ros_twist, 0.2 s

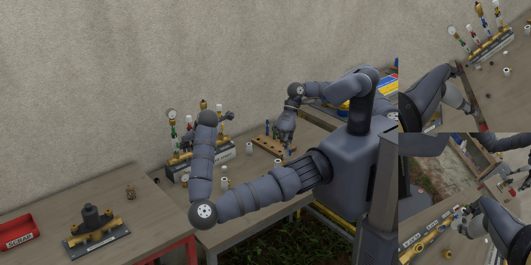R 399 -19 192, -1 2 -100, -41 91 3, 11, tips 15 29 124, 15 65 125, 7 45 62, -10 43 56, -22 42 51. L 436 375 286, 0 0 -100, -100 0 0, 96, tips 15 12 123, 21 -106 124, 4 -106 125, -13 -107 122, -28 -104 102. Base. Camera -756 1034 1173, 75 -42 -50, -53 -85 -8

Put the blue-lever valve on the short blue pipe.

right_twist: {linear: {x: -0.016, y: -0.008, z: -0.027}, angular: {x: 0.01, y: -0.01, z: 0.36}}
right_gripper: {position: 0.000}
right_thumb: {thumb_x: 0.000, thumb_y: 0.000, thumb_z: 0.000}
right_index: {index_x: 0.000, index_y: 0.000, index_z: 0.000}
right_middle: {middle_x: 0.000, middle_y: 0.000, middle_z: 0.000}
right_ring: {ring_x: 0.000, ring_y: 0.000, ring_z: 0.000}
right_little: {little_x: 0.000, little_y: 0.000, little_z: 0.000}
left_twist: {linear: {x: 0.000, y: 0.000, z: 0.000}, angular: {x: 0.00, y: 0.00, z: 0.00}}
left_gripper: {position: 0.096}
left_thumb: {thumb_x: 0.000, thumb_y: 0.000, thumb_z: 0.000}
left_index: {index_x: 0.000, index_y: 0.000, index_z: 0.000}
left_middle: {middle_x: 0.000, middle_y: 0.000, middle_z: 0.000}
left_ring: {ring_x: 0.000, ring_y: 0.000, ring_z: 0.000}
left_little: {little_x: 0.000, little_y: 0.000, little_z: 0.000}
cmd_vel: {linear: {x: 0.000, y: 0.000}, angular: {z: 0.00}}
